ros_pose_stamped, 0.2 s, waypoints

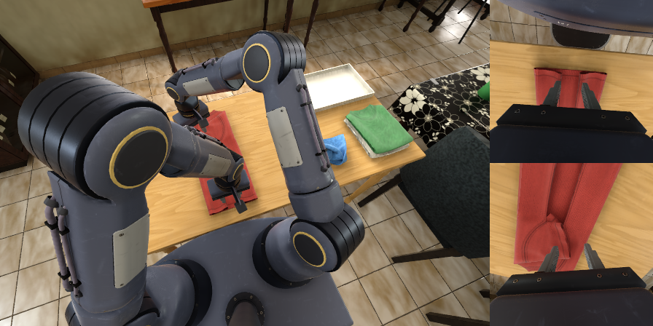R 543 -16 76, 1 0 -100, -40 92 0, 50. L 275 -59 62, 0 0 -100, 0 100 0, 40. Base. Camera 35 -22 725, 45 -16 -88, -33 -94 0
right_pose: {position: {x: 0.5433, y: -0.0156, z: 0.0757}, orientation: {x: -0.205, y: 0.979, z: -0.001, w: 0.002}}
right_gripper: {position: 0.0500}
left_pose: {position: {x: 0.2755, y: -0.0593, z: 0.0623}, orientation: {x: 0.000, y: -1.000, z: 0.002, w: 0.000}}
left_gripper: {position: 0.0402}
base: {forward: 0.0000, left: 0.0000, turn_left: 0.000}

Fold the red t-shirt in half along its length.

right_pose: {position: {x: 0.5342, y: -0.0322, z: 0.0970}, orientation: {x: -0.171, y: 0.985, z: -0.001, w: 0.002}}
left_pose: {position: {x: 0.2780, y: -0.0481, z: 0.0750}, orientation: {x: 0.000, y: -1.000, z: 0.002, w: 0.000}}
